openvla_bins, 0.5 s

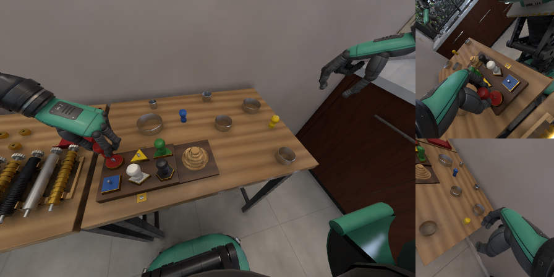R 357 -141 386, -6 63 78, -71 -57 41, 41, tips 15 19 124, 24 75 125, 6 75 125, -10 40 66, -22 39 60. L -268 30 356, -5 62 78, -100 -2 -5, 12, tips 15 -32 124, 24 -58 126, 6 -59 124, -10 -43 56, -22 -42 51. Base. Camera 395, 6 -63 -77

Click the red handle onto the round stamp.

128 128 128 128 128 128 110 128 128 128 128 128 128 128 128 128 128 128 128 128 128 128 129 135 135 126 128 128 1 128 128 128 128 128 128 128 128 128 128 128 128 128 128 128 128 128 128
